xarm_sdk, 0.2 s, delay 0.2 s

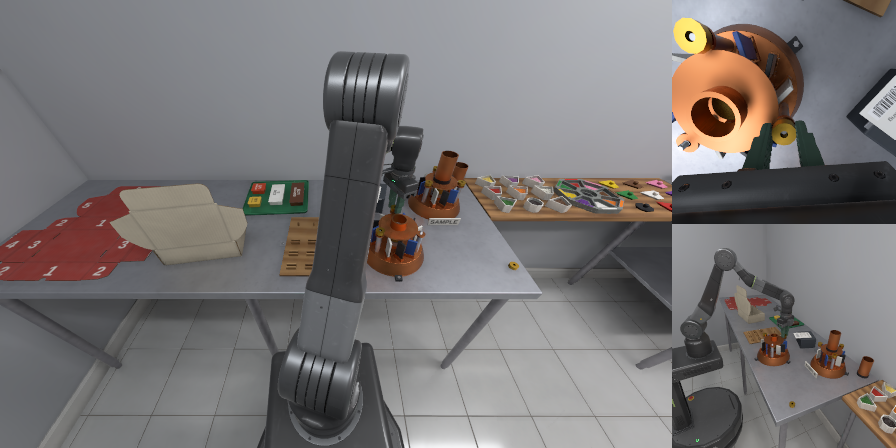R 529 -268 142, 0 0 -100, 95 32 0, 26. Base. Head -6 42. Camera -85 -10 646, 74 -7 -67, -10 -99 0
arm.set_servo_cartesian([529.0, -268.1, 142.1, 180.0, 0.0, 108.8])
arm.set_gripper_position(197)
base.move(0.0, 0.0, 0.0)
head.move(-5.8, 42.3)

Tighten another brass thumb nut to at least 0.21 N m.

arm.set_servo_cartesian([529.3, -267.8, 141.1, 180.1, -0.1, 54.2])
arm.set_gripper_position(182)
